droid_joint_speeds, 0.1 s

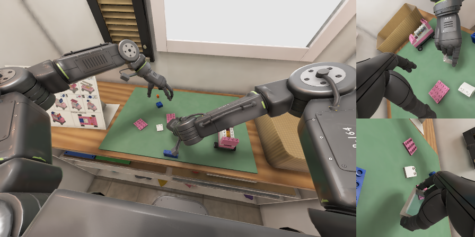R joints 100 12 -118 121 38 -60 70, 415 62 67, 25 -17 -95, 57 82 1, 39, tips 13 9 104, 13 82 106, 5 37 53, -9 35 47, -18 35 43. L joints 96 49 -93 90 123 -67 -54, 521 154 182, 0 0 -100, 0 100 0, 81, tips 13 10 103, 20 -88 105, 5 -89 105, -8 -34 55, -18 -33 50. Torso joints 674. Base. Head 8 51. Camera 129 13 537, 62 9 -78, 15 -99 0

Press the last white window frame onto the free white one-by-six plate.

[0.02, 0.15, -0.35, 0.16, -0.83, 0.05, -0.41, 0.71, 0.000, 0.000, 0.000, 0.000, 0.000, 0.000, 0.000, 0.000, 0.000, 0.000, 0.000, 0.000, 0.000, 0.000, 0.000, 0.05, 0.00, 0.02, -0.02, 0.03, -0.06, 0.02, 0.00, 0.000, 0.000, 0.000, 0.000, 0.000, 0.000, 0.000, 0.000, 0.000, 0.000, 0.000, 0.000, 0.000, 0.000, 0.000, -0.031, 0.000, 0.000, 0.00, 0.00, 0.00]
